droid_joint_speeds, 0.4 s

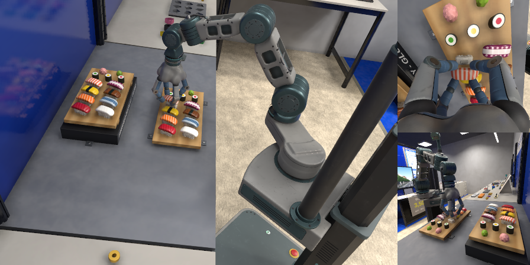R joints 32 -55 32 89 0 59 -133, 598 80 887, 0 0 -100, -91 41 0, 43, tips 0 -30 157, 31 0 157, 0 31 157, -30 0 157. Torso joints 550. Base. Camera -125 830 1660, 44 -60 -67, -72 -68 13

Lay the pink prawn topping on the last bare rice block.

[0.04, 0.04, 0.07, 0.00, -0.03, -0.07, -0.12, 0.83, 0.000, 0.000, 0.000, 0.000, 0.000, 0.000, 0.000, 0.000, 0.000, 0.000, 0.000, 0.000, 0.000, 0.000, 0.000, 0.000]
